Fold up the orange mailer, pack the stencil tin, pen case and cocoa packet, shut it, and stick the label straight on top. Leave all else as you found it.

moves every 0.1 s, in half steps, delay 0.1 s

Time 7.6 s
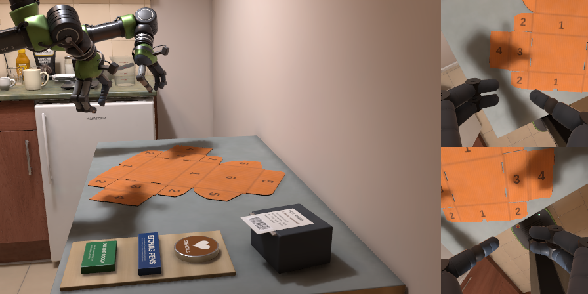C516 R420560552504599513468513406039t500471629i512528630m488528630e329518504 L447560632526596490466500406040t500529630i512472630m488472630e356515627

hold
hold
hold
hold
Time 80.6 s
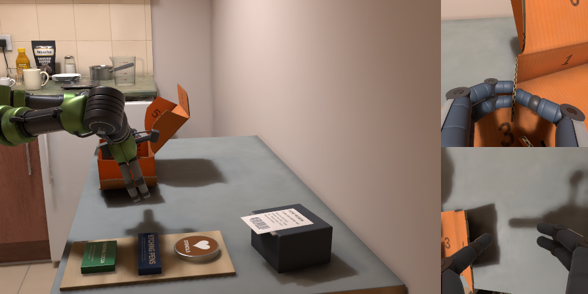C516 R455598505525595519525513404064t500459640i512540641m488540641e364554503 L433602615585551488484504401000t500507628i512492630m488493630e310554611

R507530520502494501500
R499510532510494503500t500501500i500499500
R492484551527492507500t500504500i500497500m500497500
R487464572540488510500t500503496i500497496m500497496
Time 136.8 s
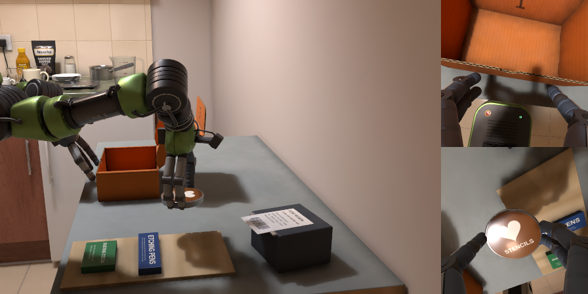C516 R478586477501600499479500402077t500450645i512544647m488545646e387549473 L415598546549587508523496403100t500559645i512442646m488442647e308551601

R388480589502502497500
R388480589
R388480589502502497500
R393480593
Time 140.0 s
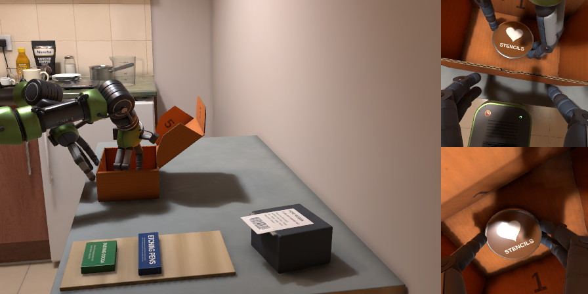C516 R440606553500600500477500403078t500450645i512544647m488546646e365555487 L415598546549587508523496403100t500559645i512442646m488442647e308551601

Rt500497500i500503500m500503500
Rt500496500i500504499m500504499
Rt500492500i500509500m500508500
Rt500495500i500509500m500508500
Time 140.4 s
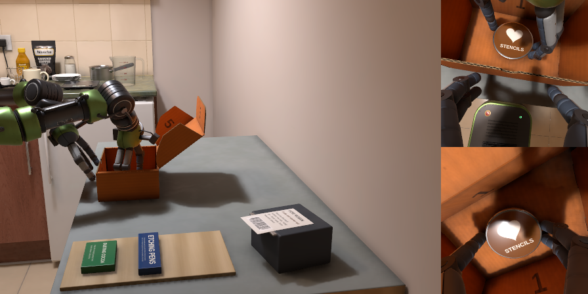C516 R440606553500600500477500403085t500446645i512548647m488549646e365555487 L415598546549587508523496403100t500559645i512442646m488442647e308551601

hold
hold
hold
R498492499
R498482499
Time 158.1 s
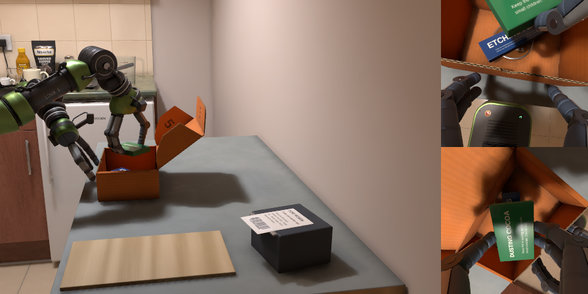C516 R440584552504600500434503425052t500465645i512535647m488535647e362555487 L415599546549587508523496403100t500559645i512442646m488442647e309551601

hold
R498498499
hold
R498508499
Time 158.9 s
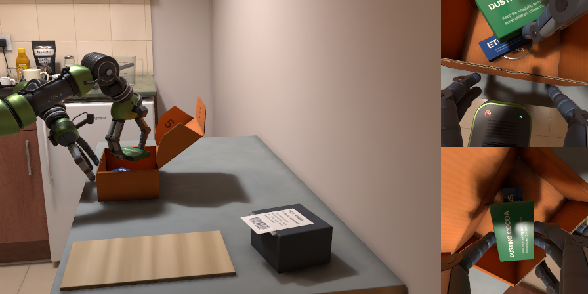C516 R440590553501600500434501425052t500465645i512535647m488535647e363555487 L415598546549587508523496403100t500559645i512442646m488442647e308551601

R500550500
R498544499
R496536499
R497524498500500500500
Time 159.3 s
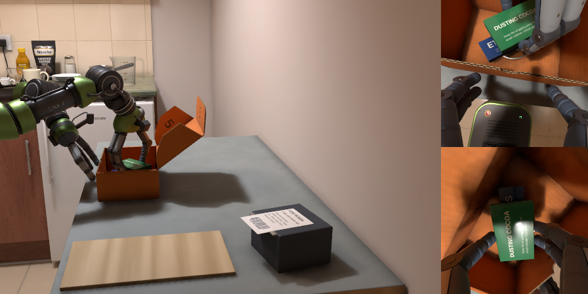C516 R441597553500600500434500425052t500465645i512535647m488535647e362555486 L415598546549587508523496403100t500559645i512442646m488442647e308551601

R497516498
R498508499t500506499i500495499m500495499
Rt500499500i500499500m500499500
Rt500498500i500501500m500502500
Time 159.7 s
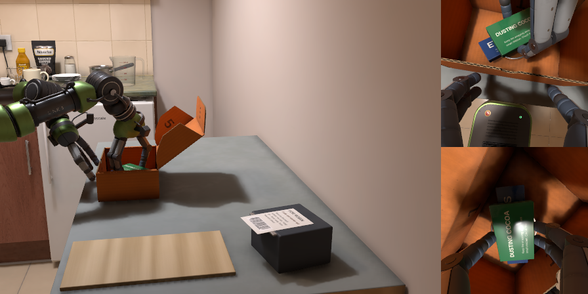C516 R441600552500600500434500425054t500464645i512535647m488535647e362555486 L415598546549587508523496403100t500559645i512442646m488442647e308551601

Rt500497500i500503500m500503500
Rt500497500i500504500m500504500
Rt500494500i500507500m500506500
Rt500495500i500505500
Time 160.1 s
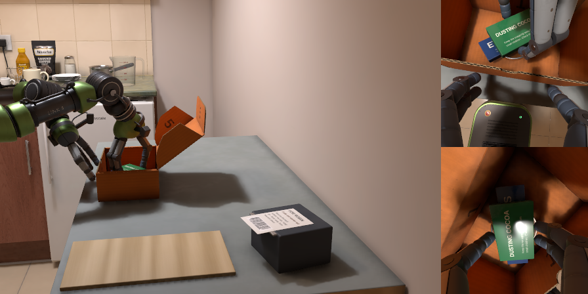C516 R440600553500600500434500425061t500460645i512539647m488539647e362555486 L415598546549587508523496403100t500559645i512442646m488442647e308551601

hold
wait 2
R498492499
R498482499
R498460499
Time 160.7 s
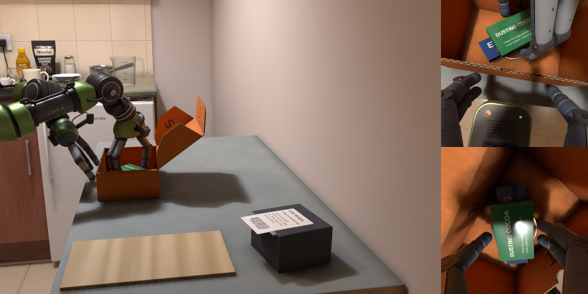C516 R440599552500600500434500425068t500457645i512542647m488542647e362555486 L415598546549587508523496403100t500559645i512442646m488442647e308551601

R500434500
R503406492501500496500t500492500i500508500m500508500
R512382477504500488500t500483500i500517500m500517500
R523366465505500484500t500476500i500523500m500524500
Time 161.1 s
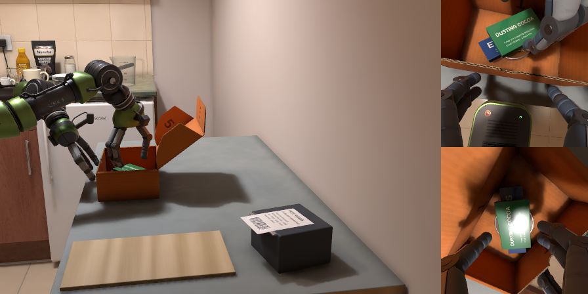C516 R441588552501600500434501425075t500454645i512545647m488545647e363555487 L415598546549587508523496403100t500559645i512442646m488442647e308551601

R533358458507500483500t500475500i500525500m500522500
R545366456511496485500m500515500
R551382453518492489500i500510499m500510499
R562410449529482491500t500497500
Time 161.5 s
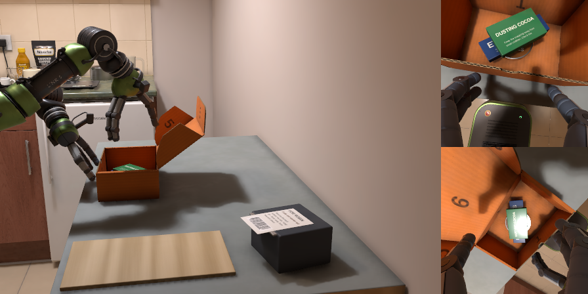C516 R447566546510599506436511424126t500427646i512573647m488571647e368554488 L415598546549587508523496403100t500559645i512442646m488442647e308551601

R571444443542472496500
R579468439554462497500
R583480437560458499500
R595486448554464497500
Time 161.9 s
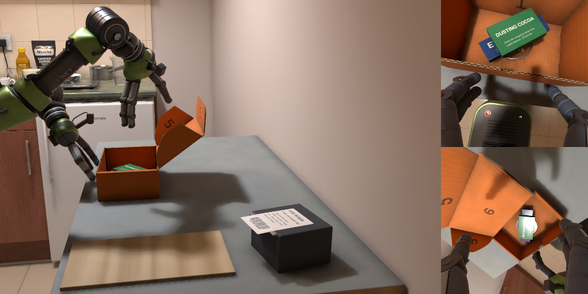C516 R459556537509595531449531420126t500425646i512574646m488574647e375553484 L415598546549587508523496403100t500559645i512442646m488442647e308551601

R613494471540476497500
R626512498524486498500
R627538519
R601546524
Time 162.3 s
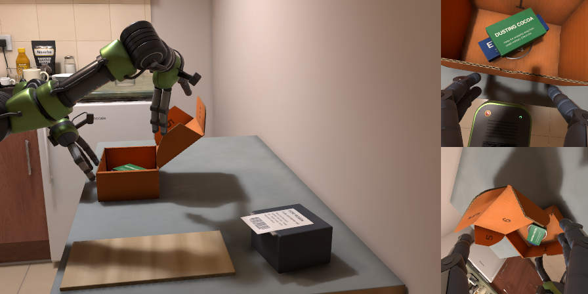C516 R478556533504586552461549422126t500425646i512574646m488574647e391547482 L415598546549587508523496403100t500559645i512442646m488442647e308551601

R559534518
R523516509
hold
hold
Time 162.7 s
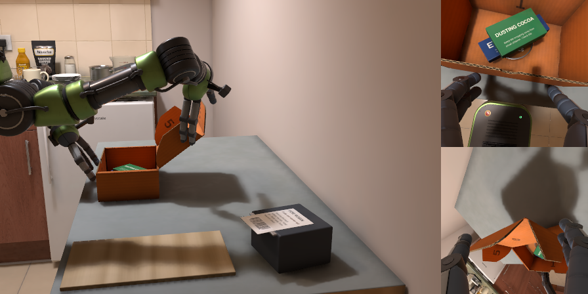C516 R489562536504585552461550422126t500425646i512574646m488574647e396545483 L415599546549587508523496403100t500559645i512442646m488442647e308551601

hold
hold
hold
hold
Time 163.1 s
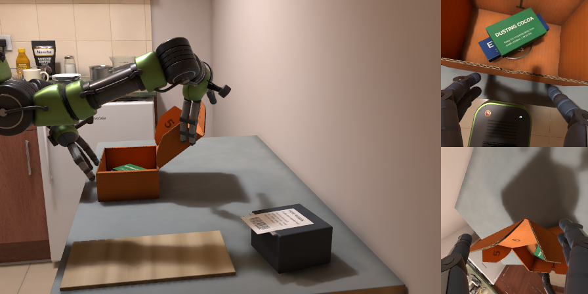C516 R489562536504585552461550422126t500425646i512574646m488574647e396545483 L415598546549587508523496403100t500559645i512442646m488442647e308551601

R497498500
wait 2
R498502503496498502500t500503501i500498501m500498501 L500496500
R495504506492498504500t500506502i500495502m500495502 L503492500
R496506509488496506500t500502500i500499500m500499500 L504488498
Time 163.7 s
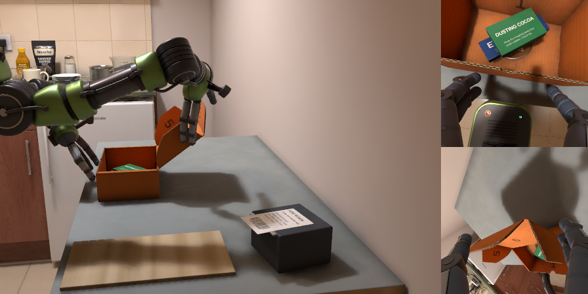C516 R489562536504586551461549422126t500426646i512573647m488573647e397544484 L415598546549587508523496403100t500559645i512442646m488442647e309551601

R494508508487496508500t500503501i500497501m500497501 L504488498
R494510508487494508500t500500499i500499499m500499499
R494510508487494508500t500502499i500497499m500497499 L500494500
R494508505486492505500i500497499
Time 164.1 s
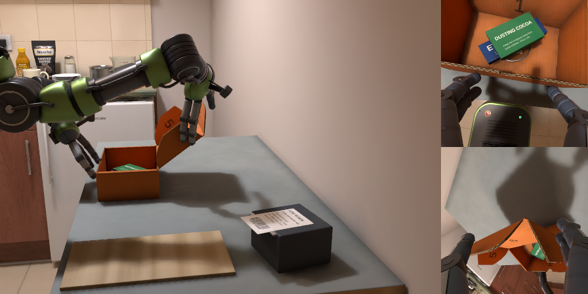C516 R488564537499589545461541417123t500429647i512570647m488570648e399543486 L416597546549587508523496403100t500559645i512442646m488442647e309552601

R492506504488492503500t500503499i500496499m500497499
R492506501489490505500t500504500i500496500m500496500
R487500501492488501500t500504500i500495500m500495500
R467484498499486492500t500504500i500495500m500495500
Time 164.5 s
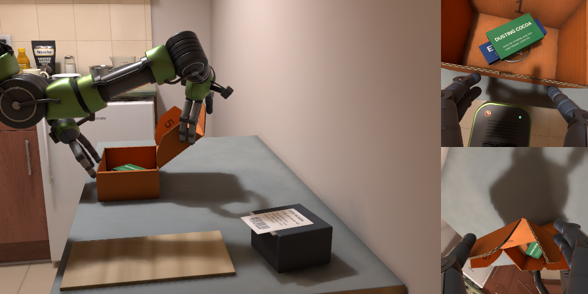C516 R487566538494592539465534413115t500433646i512565647m488565647e402541487 L416597546549587508523496403100t500559645i512442646m488442647e309552601

R443466493507482480500t500504500m500496500
R425458487514480473500t500501500i500499500m500499500
R419458485520480470500t500504501i500497501m500497501
R415466485520480473500t500508501i500493501m500493501
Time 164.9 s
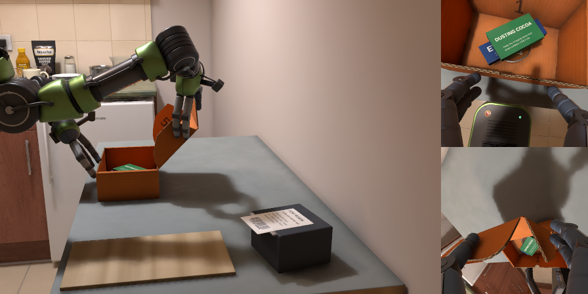C516 R478561537500591542477541411108t500436646i512561647m488561647e392547484 L416597546549587508523496403100t500559645i512442646m488442647e309552601

R415472485519478474500m500494501
R415482485516476475500t500510501i500493501m500493501
R413490486515472476500t500498499i500503499m500503499
R413498486512472477500t500496499i500505499
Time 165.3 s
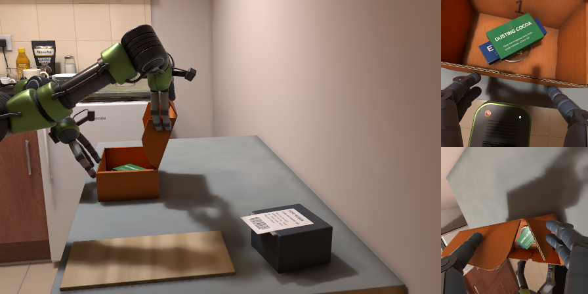C516 R465556535508585551496552415093t500444647i512554648m488555648e379552481 L416597546549587508523496403100t500559645i512442646m488442647e309552601

R412506485508470479500t500494498i500505499
R413514486507470478500
R419520488503470480500 L495496504t500497500i500503500m500503500
R443516493502478484500 L477480518497502500500t500496501
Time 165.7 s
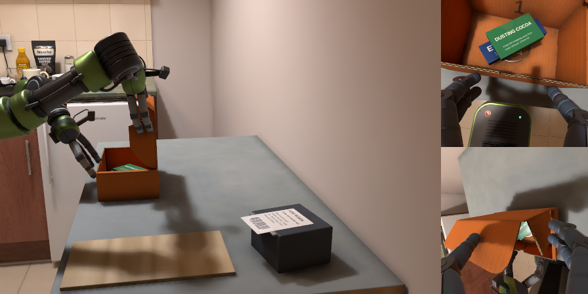C516 R451557532510581557517555418103t500438645i512559647m488559647e367555479 L416597546549587508523496403100t500559645i512442646m488442647e309552601

R468510496 L460464538494504501500t500497500
L461460570489510502500t500496500i500504500m500503500
Rt500501500 L474462597485514504500t500500499i500501500m500501500
L486466614482516504500t500501500
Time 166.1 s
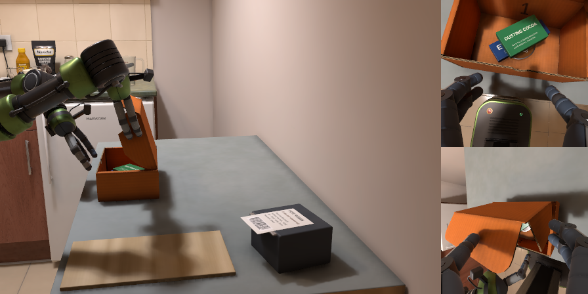C516 R445559532511581558526554420104t500438645i512559647m488559647e364555479 L411592553548587503519492402092t500555646i512446646m488445646e298548598

Rt500501501 L494466617482516504500i500499500
Rt500501501 L496466621480518503500i500499500
L497464626480518503500
L511464624480518503500
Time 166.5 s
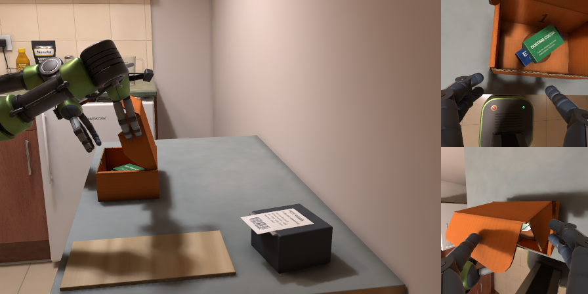C516 R445559532510581558526554420104t500438645i512559647m488559647e364555479 L410586572546588488510481402094t500557646i512446646m488445646e300549578

Rt500502500 L544464609482516507500
L580466593485512511500
L607466581485512514500
Rt500502501 L618466572485510514500
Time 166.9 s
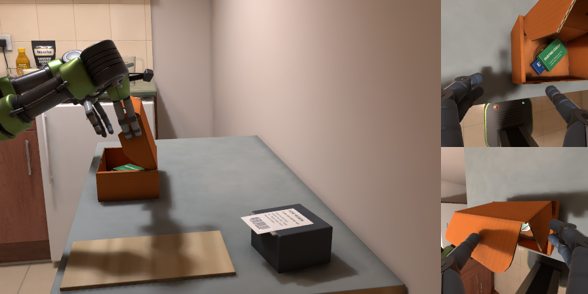C516 R445559532510581558526554420103t500439645i512559647m488559647e364555479 L418581589541588475503471404094t500557646i512446646m488445646e324555582

L622464567485510514500
Rt500502501 L603466556487508511500
L566476536
hold
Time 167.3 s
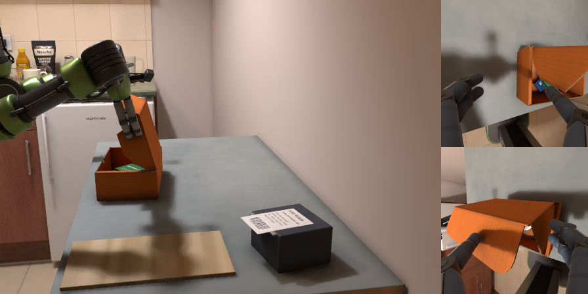C516 R446559532510581558526554420102t500440646i512559647m488559647e364555479 L437575600533588465500463407094t500556646i512446646m488445646e347555595

R497498498500500500500t500501500 L506496502499500502500
hold
hold
Rt500500499 L500498500
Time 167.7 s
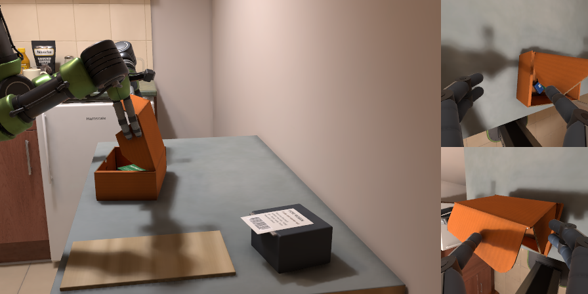C516 R445559532510581558525555420101t500441646i512559647m488559647e364555479 L439575601532588464500462408094t500556646i512446646m488445646e349554596

hold
R494500501502510501500m500499500 L511500491501506496500
R489502502509528501500t500504501i500496501m500496501 L536502472501522491500
R485502504513536502500t500508502i500493501m500493501 L548504458501528491500
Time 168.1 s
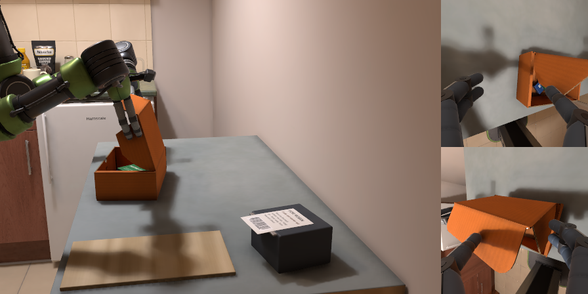C516 R445559532511580558523555420101t500440645i512559647m488559647e361555479 L440575600532587463498462407094t500556646i512446646m488445646e350554596

R486502505515530503500t500512501i500490501m500490501 L536502462500522500500
R491502506513518502500t500508501i500494500m500494500 L516502472500512507500
R491504506512508501500t500502500i500499500m500498500 L501502481
R490504503508500499500t500503499i500498499m500496499 L495502486
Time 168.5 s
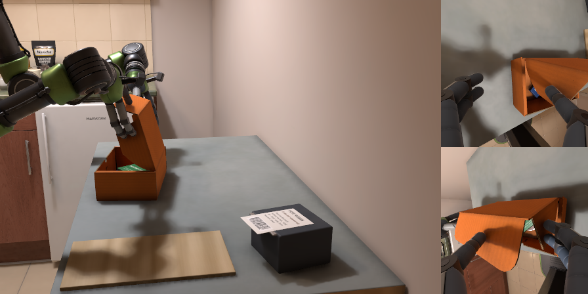C516 R444560533519576562510562422085t500449646i512550648m488551647e352556478 L446575594527587460487462408093t500556646i512446646m488445646e356552598

R487506501505496496500i500497500m500496500 L491504491
R483508500501492496500t500504500 L486506495
R477514501498490493500t500505500i500495500m500496500 L482510497
R471518499495486489500t500505500m500496500 L478516499t500500499
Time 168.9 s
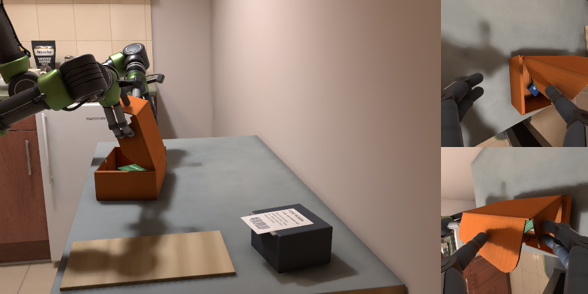C516 R442561533519574564512563424081t500451646i512550647m488548647e350556478 L444576593526588460487462408093t500556646i512446646m488445646e355553597

R466524500495484486500 L477520498
R462528497492484484500t500502500i500498500m500499500 L476522499t500501499
R461532499491484481500t500499500i500501500m500502500 L476526499
R462536497490484480500m500502500 L476528502
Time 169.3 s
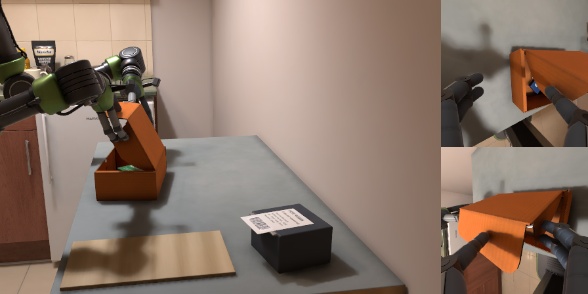C516 R436565533520575563524559423077t500452646i512548647m488545647e345556478 L441580593526588460487462408093t500555645i512446646m488445646e351554595

R462538497489486477500t500498500i500502500m500503500 L477530501t500501500
R470534498490488480500t500497500i500503500m500504500 L495526511503500500500
R478522499 L530520527510500500500t500501501
R491508499493496490500t500496500i500504500m500504500 L574512537515500506500
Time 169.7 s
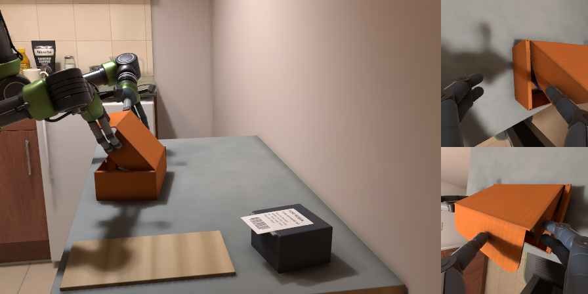C516 R431571533524576561536551422083t500449646i512551647m488549647e339555477 L438585594527588460487463408094t500556645i512446646m488445646e350554595

R498496499489498485500 L614508531521500523500
R502490497482498477500t500494500i500504500m500504500 L631508504524500532500t500499500
R502488497480496470500t500494500m500504500 L622512458523502529500
R501486496478496469500t500493500i500503500m500505500 L599518416521504523500
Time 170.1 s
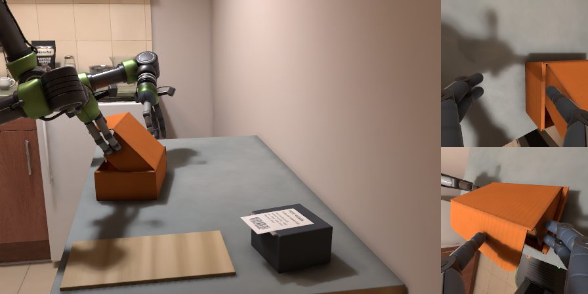C516 R431571533530577556542542419092t500445646i512555647m488552647e338555476 L456587598515594470490472405094t500556646i512446646m488445646e372547601

R501486496478496469500t500495500 L572522384517504515500
R499486494480498473500t500496500 L547524368515502511500
L522526358510502507500
R498496499494500491500t500499500 L506526353506500505500
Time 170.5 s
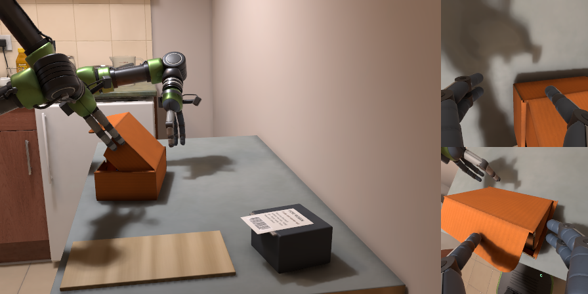C516 R432569532542577547549524416101t500439646i512557647m488556647e335554475 L468591580505598480491480402093t500556646i512446646m488445646e382542594

Rt500501500 L495528350505500504500
Rt500502500 L492524372
Rt500503500 L491514417502500501500
Rt500503500
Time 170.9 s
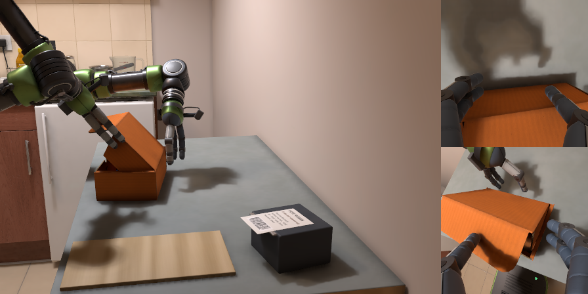C516 R432568531544577546549522416101t500438645i512557647m488556647e335554475 L468596557502599483491483402093t500556646i512446646m488445646e382543586

Rt500503500
Rt500503500
Rt500503500 L498498499
Ri500501499m500501499
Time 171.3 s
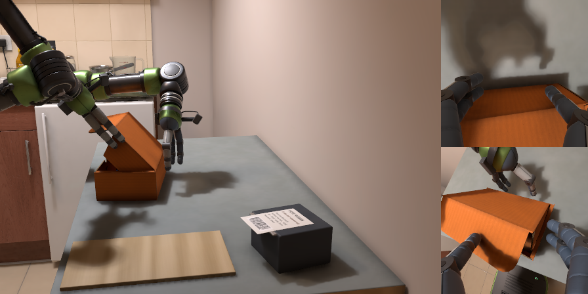C516 R432568532544577546549522416099t500440645i512557647m488556647e335554475 L468596554502599483491483402093t500556646i512446646m488445646e382543585

R500496500494494495500t500503500 L493500500
R503494502487488491500t500502501i500502500m500502500 L486504499
R506496505473482483500 L477506501
R507500508463478476500t500502501i500500501m500500501 L477506501
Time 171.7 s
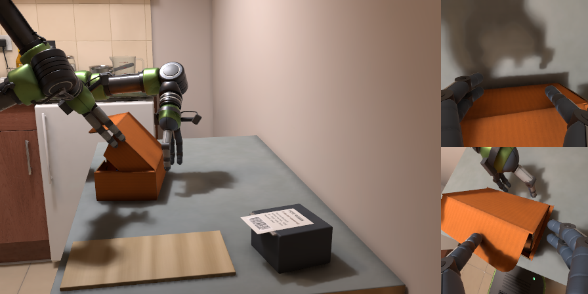C516 R432568532545578545553517417100t500441645i512558647m488558647e337555475 L467596554503598483491483402093t500556646i512446646m488445646e380544585

R509504509460478470500t500503501i500499500m500499500 L482504501
R509508511461478469500t500505501i500497500m500498500
R511510513467480471500t500504500i500496499m500497499
R511514515470484473500t500502500i500499500m500500499
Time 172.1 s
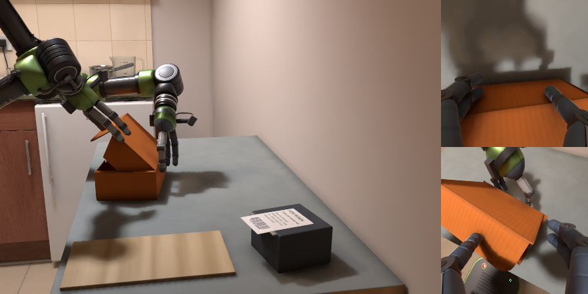C516 R434569533552578534564490424098t500441646i512557647m488557647e341555474 L464597554503598483491483402093t500556646i512446646m488445646e378545585

R509518514477488478500t500507500i500497500m500497500
R507524515480492483500t500510501i500495501m500494501
R502528514485496487500t500513501i500492501m500491501
R498532513487500488500
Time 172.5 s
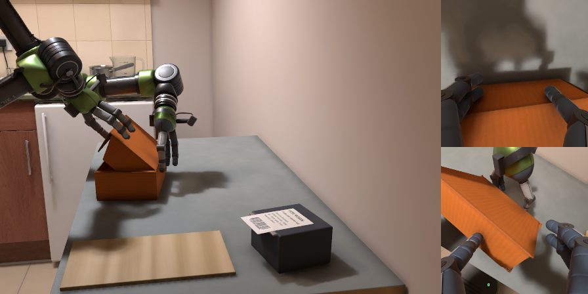C516 R435572535559576527567472431090t500446645i512553647m488553647e341555473 L464597554503598483491483402093t500556646i512446646m488445646e378545585

R490534510487504488500t500511500i500493500m500493500
R484534508485506489500t500503500i500499500m500499500
R481532506489506492500 Lt500501500
R479532505491504496500
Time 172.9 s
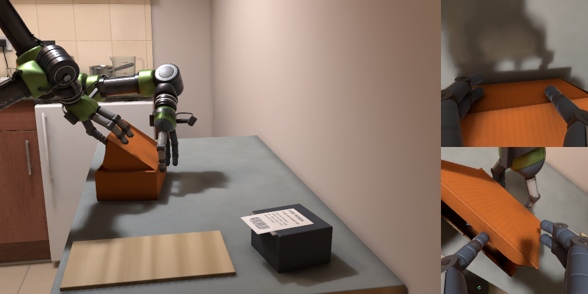C516 R434577537564574521565463433076t500453646i512547647m488546647e339555470 L464597554503598483491483402093t500556646i512446646m488445646e378545585

R480528503499504502500t500506500i500496499m500496499 Lm500499500
R480524500506502509500i500495499
R478520499519498521500
R475518497530492534500t500504500m500493500
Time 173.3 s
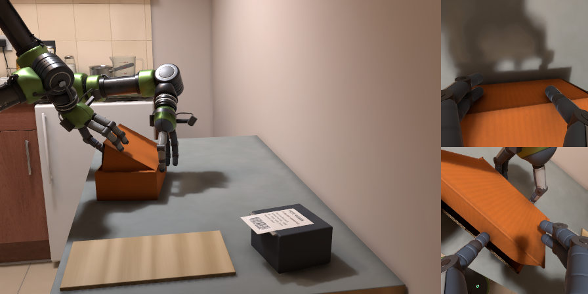C516 R431581538563575520564464433074t500455646i512544647m488549646e337554469 L464597554502598483491483402094t500556646i512446646m488445647e378545585

R476516495536488539500
R479518495537488537500t500505500i500496500m500491500
R485518497534494535500t500506499i500495500m500491500 L498498499
R492518497531500532500t500507499i500494500m500491500
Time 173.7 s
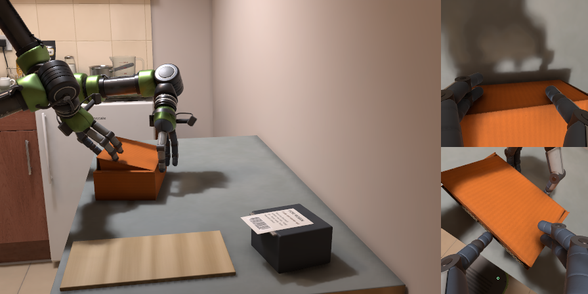C516 R427585537545581538573491433067t500459646i512541647m488545646e336554472 L464597554502598483491483402094t500557646i512446646m488445647e378545585

R496518499522502524500t500497500i500501500m500497500
R498516499514502515500
R497510500
hold
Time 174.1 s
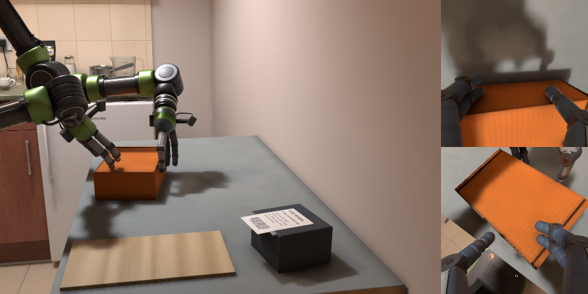C516 R426587537535581547573509432064t500459645i512540647m488541646e338555474 L464597554503598483491483402094t500557646i512446646m488445647e378545585

hold
Rm500500501
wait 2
R497472500 L506452499
R502444494498500499500t500504500i500496500m500496501 L510412507t500496500i500505500m500504500
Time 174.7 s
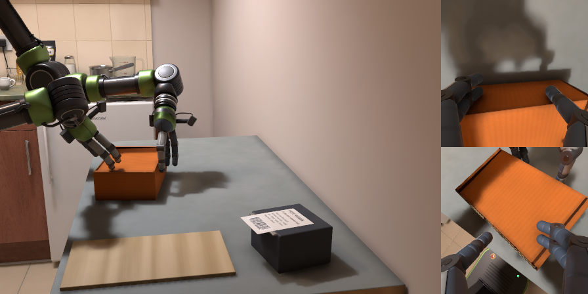C516 R426587537534581547573509432066t500458645i512541646m488541647e338555474 L464596554502598483491483402094t500557646i512446646m488445647e378545585

R528434466491492486500t500512500i500488500m500488500 L490404540506498499500t500488500i500512500m500512500
R554452430480482473500t500512500i500488500 L462428579513494499500i500512500m500512500
R575468404472476460500t500512500i500488500m500488499 L438452606520490500500t500488500i500512500m500512500
R583476393470474453500t500502500i500499500m500498500 L430460620522490501500t500488500i500512500m500512500
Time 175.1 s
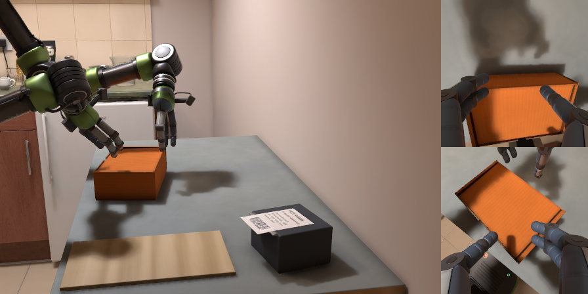C516 R434578528541580544578494438044t500469646i512530647m488530647e343555476 L461583564504599488494489401071t500545646i512457646m488456647e375546588

R584480388469476445500t500505499i500496499m500495499 L427464623522490501500t500488500i500512500m500512500
R585482387469476438500t500501500i500499500m500499500 L432468616520490500500t500488500i500512500m500512500
R585482387466476441500t500505499i500496499m500496499 L450478582514492501500t500488500i500512500m500512500
R585482387463476446500t500502500i500498500m500497500 L471488546t500498500i500501500m500501500
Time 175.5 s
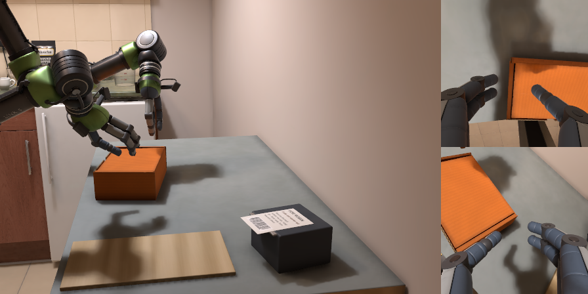C516 R448575510560570538578459453038t500472645i512527646m488527646e347556478 L450577583505600499499499400044t500531646i512471647m488469647e367550591

R587482385461478452500t500502500m500498500 L488496516504498501500t500495499i500503500m500504500
R588484386460478456500t500506499i500496500m500496500 Lt500496500i500503500m500503500
R588496386463480466500t500500501i500500501m500500501 Lt500495500i500505500m500505500
R590508387466482475500t500504499i500497499m500497499 L498498499t500496500i500504500m500505500
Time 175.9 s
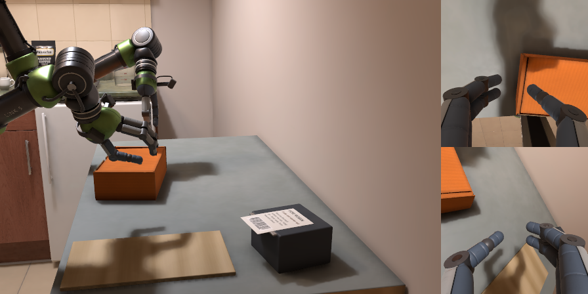C516 R463572491572561533569433474030t500477645i512525646m488524646e355556478 L449577585504600501500501400035t500526645i512474647m488474647e366550592

R588518386470482483500t500498501i500499501m500500501 Lt500496499i500503499m500504499
R588522386473484486500i500499500 Lt500499500i500501500m500502500
R588522386475484484500m500501501 Li500501500
R587524388477484478500
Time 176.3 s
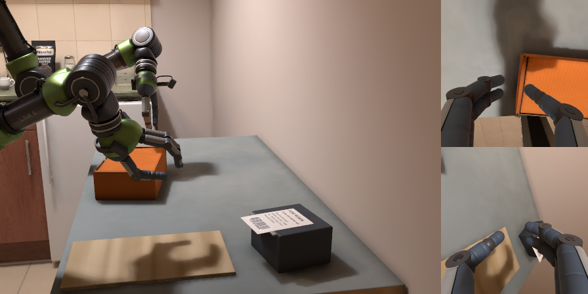C516 R478576472574559531564424492031t500475645i512524647m488524647e368554474 L449577585504600501500501400030t500524645i512477646m488477646e366550592

R587524388476484472500
R587526388476482472500
R587524388477482471500
R581524393477484473500
